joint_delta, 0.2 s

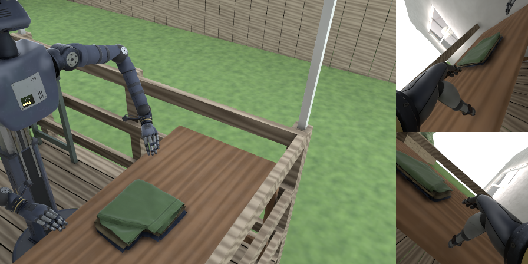R joints -20 51 -42 115 -68 -34 104, 365 -207 75, 50 12 -86, 83 21 52, 96, tips 15 -12 123, 21 105 124, 4 106 125, -13 107 121, -28 104 102. L joints 3 76 -59 90 28 33 24, 388 358 78, 36 -33 -88, -65 59 -48, 96, tips 15 12 123, 21 -106 124, 4 -107 125, -13 -107 122, -28 -103 103. Torso joints 828. Base. Camera 1322 -720 1224, -42 69 -59, 85 53 2

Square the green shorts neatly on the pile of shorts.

done
